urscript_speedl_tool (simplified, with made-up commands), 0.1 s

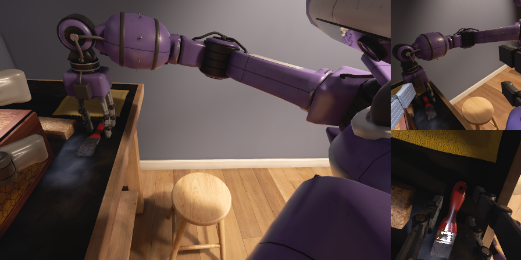R -251 348 482, 0 100 0, 99 0 10, 45. L -183 96 167, 44 11 89, 90 -1 -44, 128. Camera 1251, 5 58 82, 100 -9 0

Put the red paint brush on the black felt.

right: speedl(in_tool([0.000, 0.000, 0.000, 0.00, 0.00, 0.00]), a=5)
right: rq_move(165)
left: speedl(in_tool([0.000, 0.000, 0.000, 0.00, 0.00, 0.00]), a=5)
left: rq_move(0)
